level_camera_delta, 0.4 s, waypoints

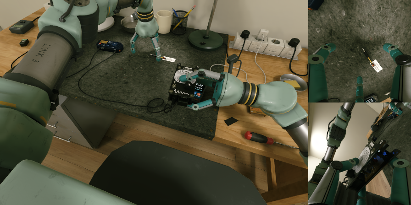R 83 329 328, -96 1 28, 1 100 0, 57, tips 0 -9 145, 41 33 146, -35 32 146. L -22 441 646, 6 99 11, 45 -13 88, 127, tips 0 71 147, 62 -36 147, -62 -36 147. Camera 488, 0 79 61, 100 0 0

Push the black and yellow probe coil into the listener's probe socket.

R500500500500500500485t500516490i496488500m498488500 L512504497502500500473t500490499i484509500m515508500
